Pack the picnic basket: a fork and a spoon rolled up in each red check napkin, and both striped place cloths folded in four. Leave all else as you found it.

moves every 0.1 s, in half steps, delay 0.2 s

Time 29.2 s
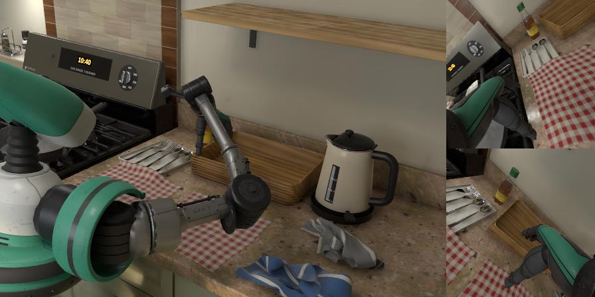C525 R497642559500600501545499589096t515488623i521606624m504606625r487607622l472604602e519635470 L401650570501600500456501410096t515512623i521394624m504394625r487393622l472396602e314642542

hold
B501499499
B503498496
R502500500 B504496493
B505495491
B506495491
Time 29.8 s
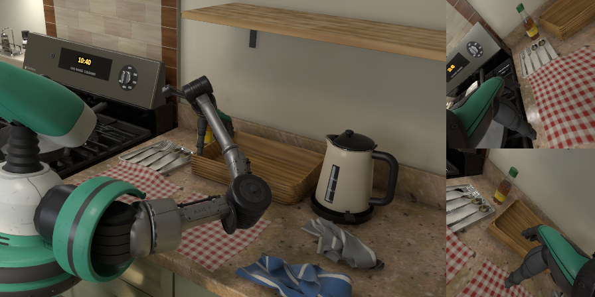C525 R499641559500600501546499589096t515488623i521606624m504606625r487607622l472604602e520635469 L403650570501600500455501411096t515512623i521394624m504394625r487393622l472396602e315642543

B504496493
hold
B501500499
B501500499
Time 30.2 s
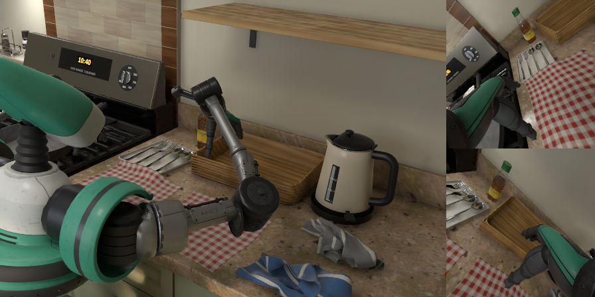C525 R504642558500600501548499588096t515488623i521606624m504606625r487607622l472604602e523635467 L409651571501600500453500412096t515512623i521394624m504394625r487393622l472396602e320642546

B501499498
L502500500 B502498497
B503498497
B502498496
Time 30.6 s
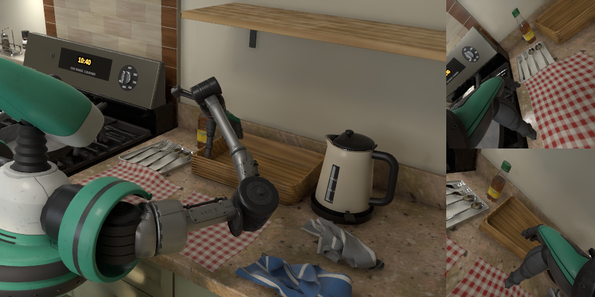C525 R505641557500600501548499588096t515488623i521606624m504606625r487607622l472604602e523635467 L409651571501600500452501412096t515512623i521394624m504394625r487393622l472396602e321642546

B502498495
B503497495
B504497495
B504497494
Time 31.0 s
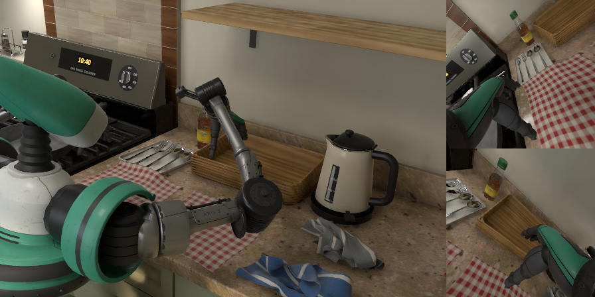C525 R507641556500600501549499587096t515488623i521606624m504606625r487607622l472604602e525635466 L412651571501600500451501413096t515512623i521394624m504394625r487393622l472396602e323642548

B504497493
B504496493
B504496494
B504496494
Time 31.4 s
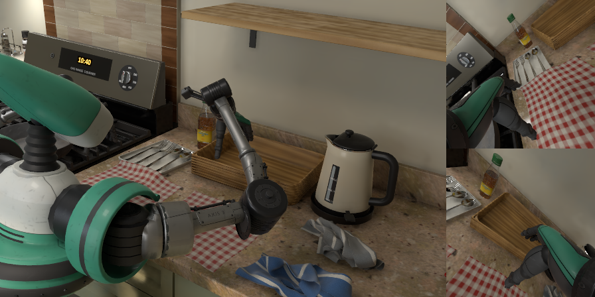C525 R512642555500600501551499586096t515488623i521606624m504606625r487607622l472604602e527635465 L417651572501600500450501414096t515512623i521394624m504394625r487393622l472396602e327642550

B504496493
B496503507
B492508516
B493507513
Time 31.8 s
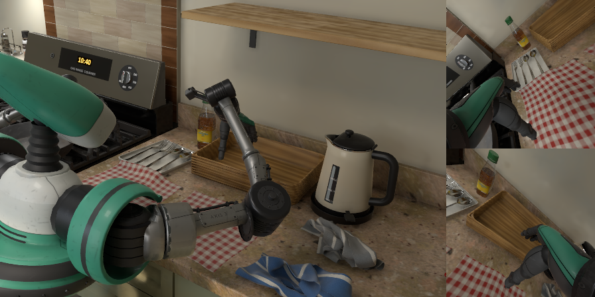C525 R514641554500600501552499586096t515488623i521606624m504606625r487607622l472604602e529635463 L419651572501600500449501414096t515512623i521394624m504394625r488393622l472396602e330642551

hold
hold
hold
hold
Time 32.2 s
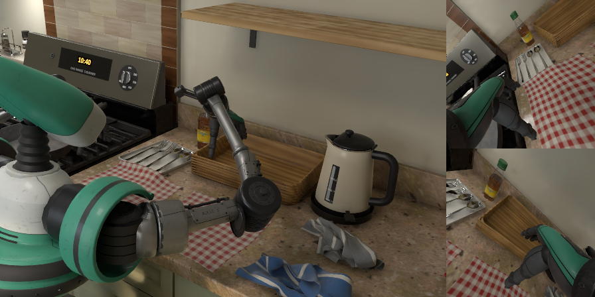C525 R507641557500600501549499587096t515488623i521606624m504606625r487607622l472604602e526635466 L412651571501600500451501413096t515512623i521394624m504394625r487393622l472396602e324642548

hold
hold
hold
hold
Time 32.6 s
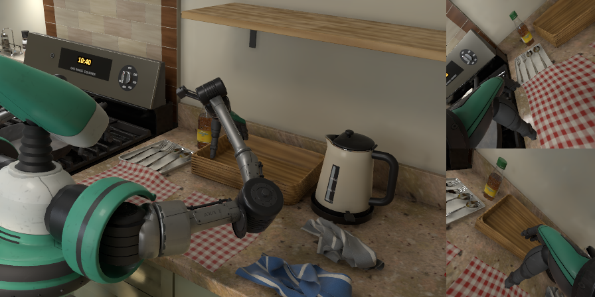C525 R507641556500600501549499587096t515488623i521606624m504606625r487607622l472604602e525635466 L412650571501600500451501413096t515512623i521394624m504394625r487393622l472396602e324642548

hold
hold
hold
hold
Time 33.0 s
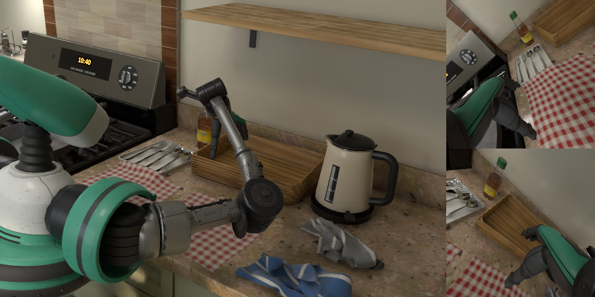C525 R508642557500600501549499587096t515488623i521606624m504606625r487607622l472604602e525635466 L413651571501600500451501413096t515512623i521394624m504394625r487393622l472396602e323642548

hold
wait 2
B498502503
B496503506
B496504507
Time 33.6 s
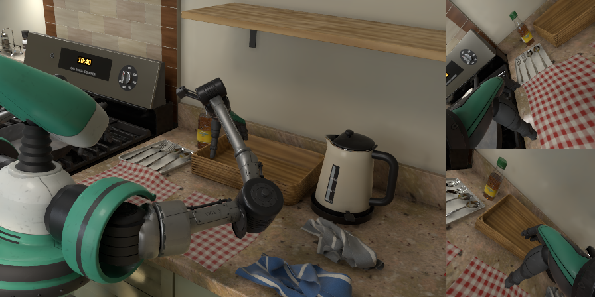C525 R508642557500600501549499587096t515488623i521606624m504606625r487607622l472604602e525635466 L412651571501600500451501413096t515512623i521394624m504394625r488393622l472396602e323642548

B497503505
B501499498
Li501500500r500505501
Lm501500500r500528499l501515506
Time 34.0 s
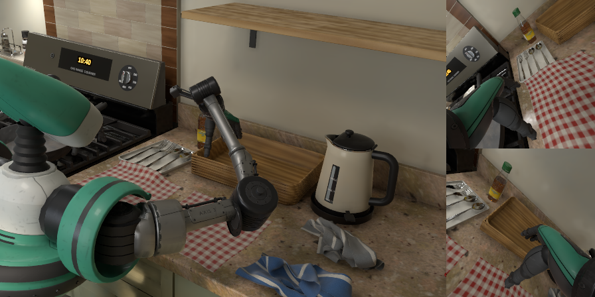C525 R503641557500600501548499588096t515488623i521606624m504606625r487607622l472604602e523635467 L408650571501600500453501412096t515512623i521394624m504394625r487393622l472396602e320642546

Li502500500m502500500r501560478l505546502
Lr502558452l507563477
Lr504533448l506546454
Ll503517458
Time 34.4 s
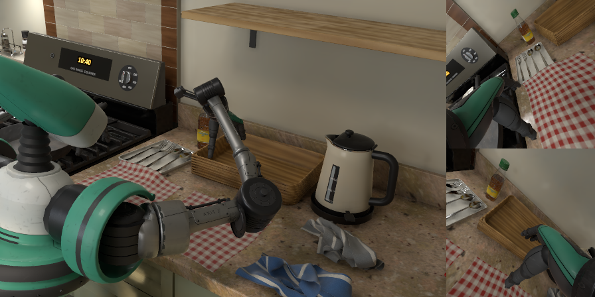C525 R506642557500600501548499588096t515488623i521606624m504606625r487607622l472604602e524635467 L410651571501600500452501412096t515512623i523395624m505394625r486442610l474430608e321642547

Ll500499481
Ll501500496
L500500500t500499500l501500498
L502500502500504500500
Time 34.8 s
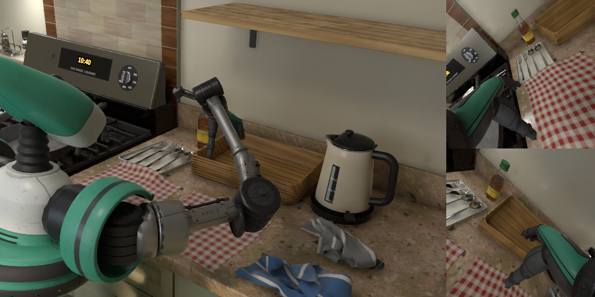C525 R506642557500600501548499588096t515488623i521606624m504606625r487607622l472604602e524635467 L410651571501600500452501412096t515512623i523394624m506394625r490460567l478461562e321642547

L507502507502510500500i500502501r500499499
L517504513504518501500t500498501m500502500l500500499
L522506520506524501500t500496501i500504501m500504500
L527508523506528501500t500496501i501502500m501500500
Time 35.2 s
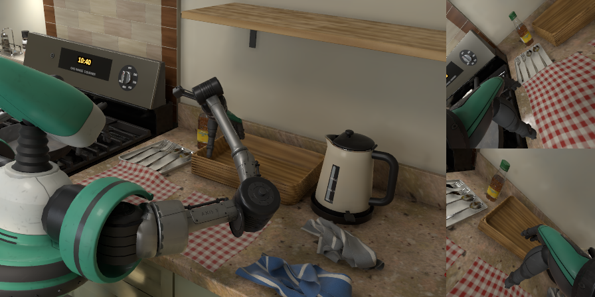C525 R505641557500600501548499588096t515488623i521606624m504606625r487607622l472604602e524635467 L411651572501600501448501415096t515511623i523395625m506394625r490460566l479461560e321642547

L530510525508532500500t500489502i500503501m500503501l500500499
L532510526508534500500t500497500i500503500m500504500
L532510526508534500500t500496500i500505500
L532510524508534500500m500504499
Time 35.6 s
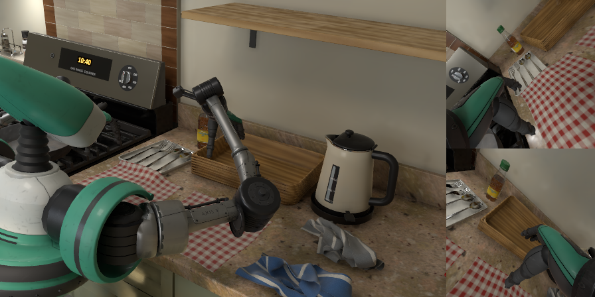C525 R505641557500600501548499588096t515488623i521606624m504606625r487607622l472604602e524635467 L417653577500600506431505428090t515503625i524399626m506397626r490460566l479461560e324644548

L530510525508534500500t500496500i500503500m500505500
L530510527508532500500i500504500m500505500
L530510527508532500500t500496500i500504500m500505500
L530510527508534500500t500497500i500504500m500505500
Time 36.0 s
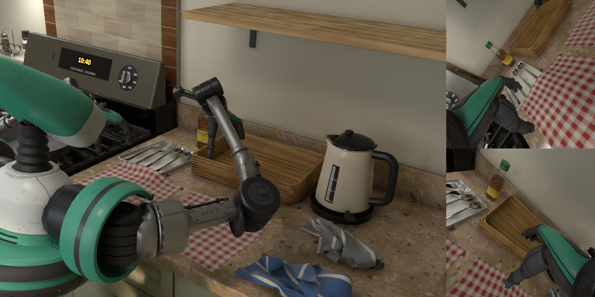C525 R505641557500600501548499588096t515488623i521606624m504606625r487607622l472604602e524635467 L424655583501599512415507448081t515500625i523404626m506403625r490460566l478461559e327647549

L532508526508534500500t500496500i500504500m500505500
L530508527508532500500t500496500i500504500m500505500
L530510525508532500500i500504500m500505500
L530510525506534501500t500497500i500504500m500505500
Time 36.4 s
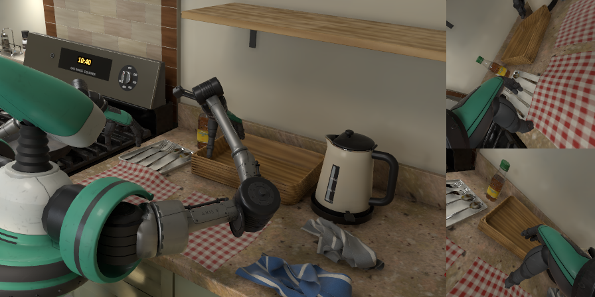C525 R505641557500600501548499588096t515488623i521606624m504606625r487607622l472604602e524635467 L431657589504599517405509472071t515496625i523410626m506410625r490460566l478461559e333649552

L530510527507534503500t500497500i500504500m500505500
L530510527509534502500t500497500i500504500m500505500
L530510527508534500500t500496500i500504500m500505500
L530508527508534500500i500504500m500505500
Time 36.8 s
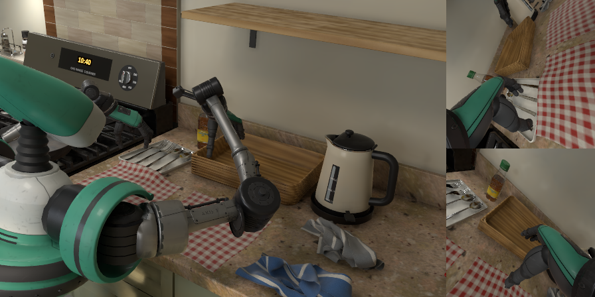C525 R505641557500600501548499588096t515488623i521606624m504606625r487607622l472604602e524635467 L438660594507598520400508496062t515492625i523415626m506416625r490460566l478461559e341651554

L530508527508532500500t500496500i500505500m500505500
L530510527508532500500t500496500i500505500m500504500
L530510527508534500500t500492500i500505500m500505500
L530510527509534502500t500496500i500505500m500504500
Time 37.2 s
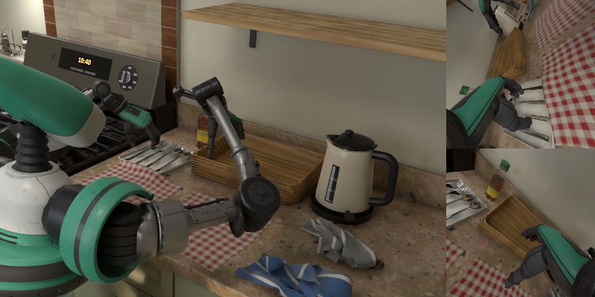C525 R505641557500600501548499588096t515488623i521606624m504606625r487607622l472604602e524635467 L445662600512596523403507522052t515488625i523421626m506422625r490460566l478461559e350651556

L530508528509532502500t500496500i500505500m500505500
L530510528508532500500t500496500i500506500m500504500
L528510525508532500500t500495500i500506500m500505500
L525508523508530500500t500495500
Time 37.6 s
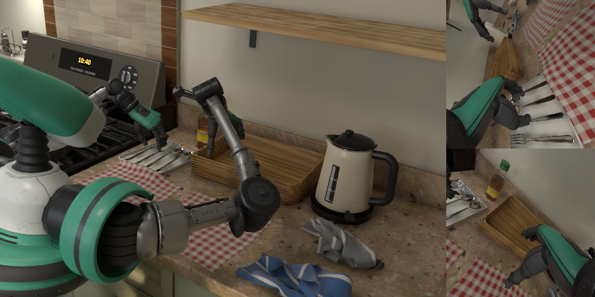C525 R505642557500600501548499588096t515488623i521606624m504606625r487607622l472604602e524635467 L451664606517595525411504545040t515482625i523427626m506428625r490460566l478461559e362649558

L522506520506524501500t500495500i500503500m500503500
L515504511504516501500t500498500m500501500
L507500505504510501500t500492498i500505499m500504499r500500499
L502498502t500498500i501500500m501500500r500500501
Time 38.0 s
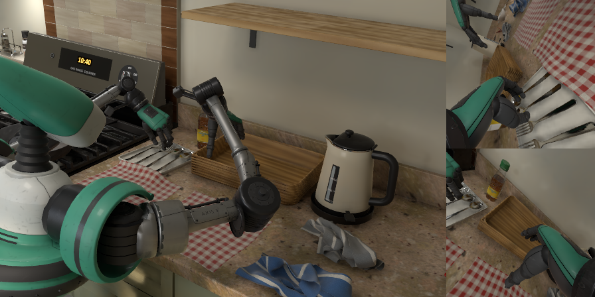C525 R505642557500600501548499588096t515488623i521606624m504606625r487607622l472604602e524635467 L457666611522594525422501562029t515476625i523432626m506432625r490460566l478461559e375643558

L500500502500500500500i500499500r500500501
L500500500
Li500499500
hold
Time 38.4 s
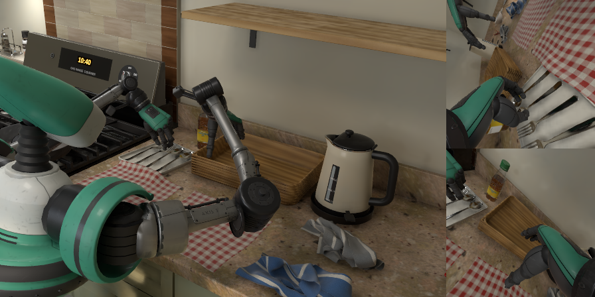C525 R505641557500600501548499588096t515488623i521606624m504606625r487607622l472604602e524635467 L457666611522594526424500565026t515474625i524433625m507433625r490460566l478461559e378642557

L500502500m499500500
L500506502
L502512502
L504516499
L504520499
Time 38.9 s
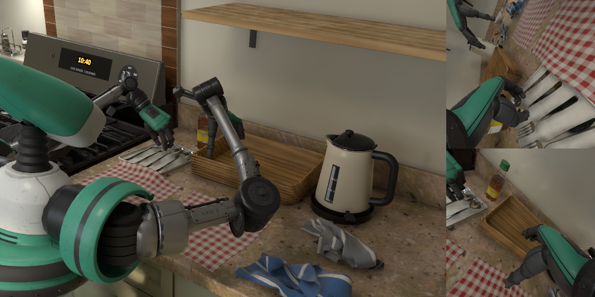C525 R505641557500600501548499588096t515488623i521606624m504606625r487607622l472604602e524635467 L458666611522594526424500565027t515474625i524433625m506432625r490460566l478461559e378642557

L504524499
L506524501
L506524501
L504520501
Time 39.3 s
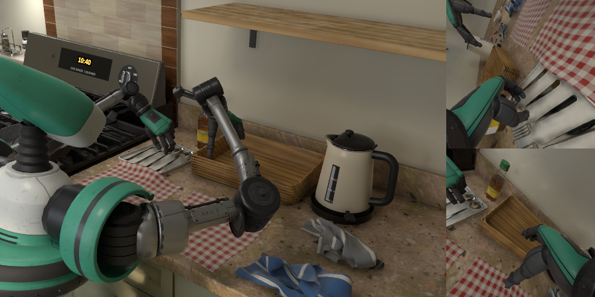C525 R505642557500600501548499588096t515488623i521606624m504606625r487607622l472604602e524635467 L459671611522594526424500565027t515474625i524433625m506432625r490460566l478461559e378644557

L502516500
L502510500
hold
L500500500
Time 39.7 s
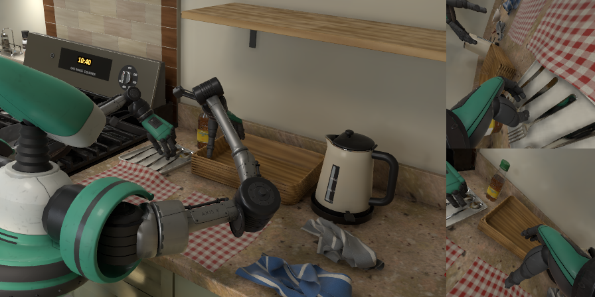C525 R505642557500600501548499588096t515488623i521606624m504606625r487607622l472604602e524635467 L460675611522594526424500565027t515474625i524433625m506432625r490460566l478461559e379645556

Lt500497500i500502500m500501500
Lt500494500i500505500m500505500
Lt500494500i500505500
Lt500495500i500505500m500505500
Lt500495500i500505500m500505500
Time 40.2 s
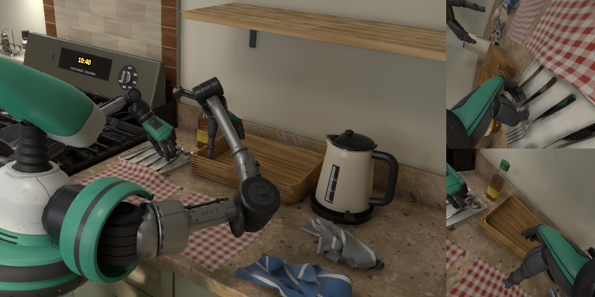C525 R505642557500600501548499588096t515488623i521606624m504606625r487607622l472604602e524635467 L460676612522594526424500565022t515472625i524435625m506434625r490460566l478461559e379646556

Lt500495500i500505500m500505500
Lt500495500i500506500m500505500
Lt500494500i500506500m500505500
Lt499494500i500506500m500505500
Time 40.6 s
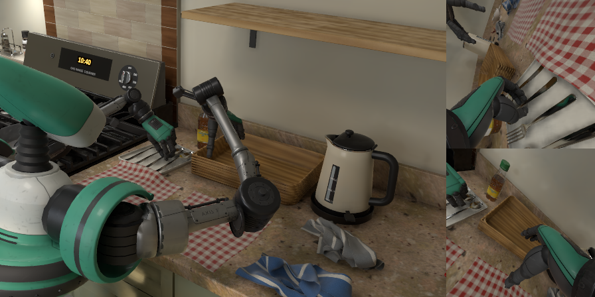C525 R505642557500600501548499588096t515488623i521606624m504606625r487607622l472604602e524635467 L460676612522594526424500565009t515465625i524441626m506441625r490460566l478461559e379646556

Lt500499499i500501499m500503500
Lt500493497i499504498m500502498r500500499
Lt501488496i498505498m500503498r500500497l500499498
Lt501485495i498506498m500504497l501500497
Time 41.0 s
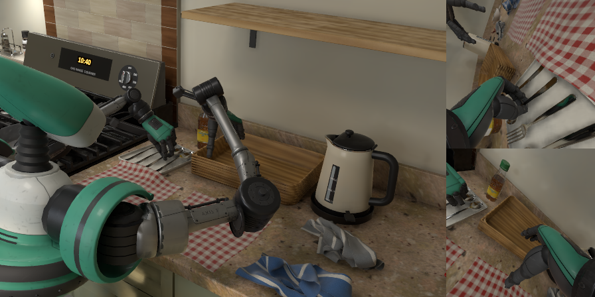C525 R505641557500600501548499588096t515488623i521606624m504606625r487607622l472604602e524635467 L460676611522594526424500565003t515463626i524445626m506445626r490460566l478461559e379646556

Lm500505498r500500497l501499497
Lt501488496i499506498r500500497l501499498
Lr500500497l501499498
Li499505498r500500497l500500498
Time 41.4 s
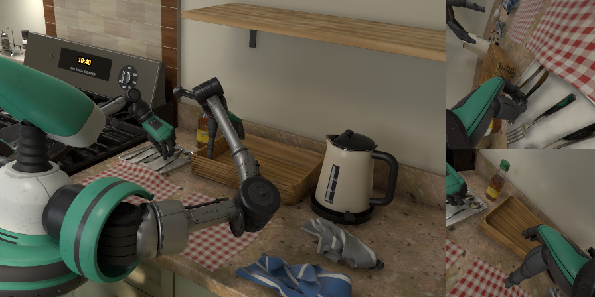C525 R505642557500600501548499588096t515488623i521606624m504606625r487607622l472604602e524635467 L460676612522594526424500564000t515456623i523447625m506447624r490460563l479461556e379646556

Lt501496499i499503499m500501500r500500497l500500498
Lt500499500i500502500m500499500l500500498
Lm499500500r500499499l500499499
Lm500501500
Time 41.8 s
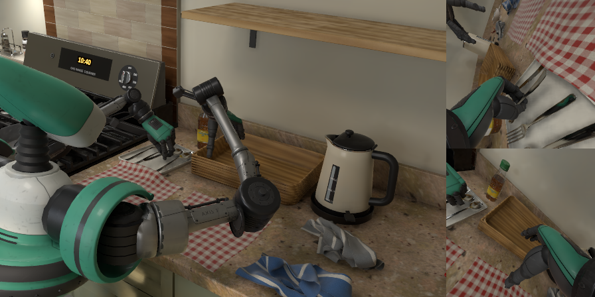C525 R505642557500600501548499588096t515488623i521606624m504606625r487607622l472604602e524635467 L460676612522594526424500564000t515456623i523448625m506447624r490460560l479460554e379646556

Lt500497499i499503499l500500501
hold
L500498498
hold
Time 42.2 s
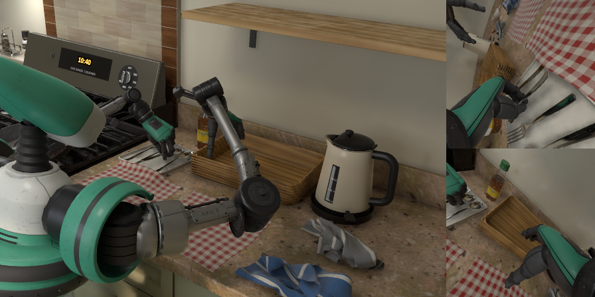C525 R505642557500600501548499588096t515488623i521606624m504606625r487607622l472604602e524635467 L460676612522594526424500565000t515457624i524448626m506447625r490459559l479459553e379646556

Lr500500501
hold
hold
L500498500
L500494500
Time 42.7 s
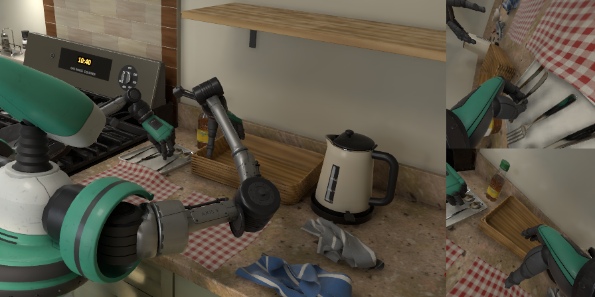C525 R505642557500600501548499588096t515488623i521606624m504606625r487607622l472604602e524635467 L460676611522594526424500565000t515457624i524448626m506447625r490459560l478459554e379646556

L502490500
L502486502
L502482502
L500482500
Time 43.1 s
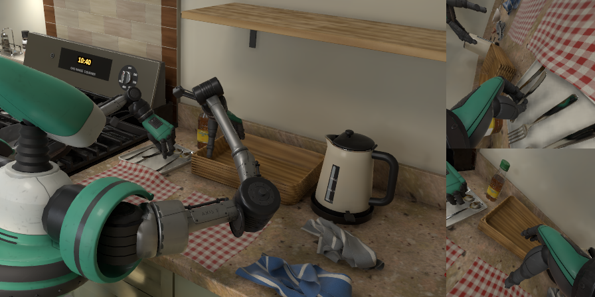C525 R505642557500600501548499588096t515488623i521606624m504606625r487607622l472604602e524635467 L460675612522594526424500564000t515457624i524448626m506447625r490459560l478459554e379645556

L500484500
L500486502
L502490500
L502494500
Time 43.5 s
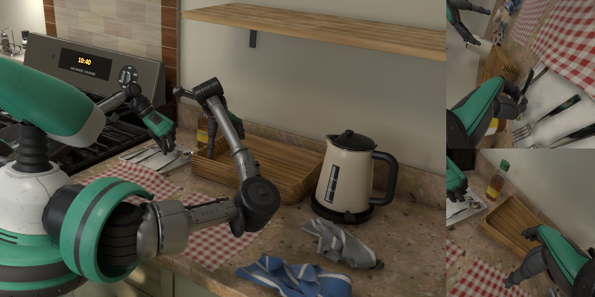C525 R505642557500600501548499588096t515488623i521606624m504606625r487607622l472604602e524635467 L460671612522594526424500565000t515457624i524448626m506447625r490459560l478459554e380643556

hold
hold
hold
L498504498
L498508498
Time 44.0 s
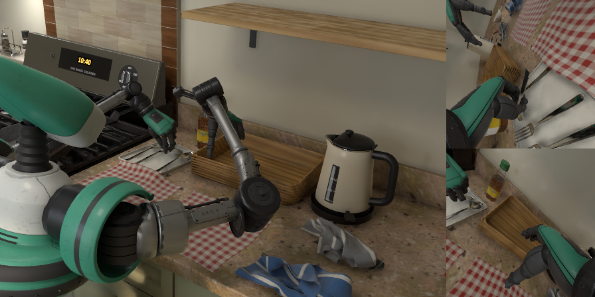C525 R505642557500600501548499588096t515488623i521606624m504606625r487607622l472604602e524635467 L461670612522594526424500565000t515457624i524448626m506447625r490459560l478459554e381642556

L498512498
L500516498
L498518498e490506502
L497518496
